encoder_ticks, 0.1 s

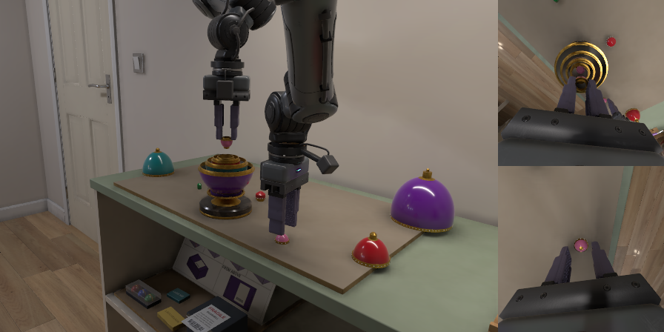R joints -16 35 -41 99 -28 -61 -35, 180 -193 47, 0 0 -100, -94 -34 0, 38. L joints 51 8 -108 107 -81 -44 62, 179 2 186, 0 0 -100, 77 -64 0, 21. Torso joints 786. Base. Camera -273 -695 335, 57 78 -26, 81 -59 2
1866,2441,1582,3179,1724,1355,1655,38,2628,2135,824,3265,1129,1552,2752,21,786,0,0,2048

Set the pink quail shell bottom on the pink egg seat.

1866,2441,1582,3179,1724,1355,1656,38,2639,2133,792,3249,1178,1559,2729,18,786,0,0,2048
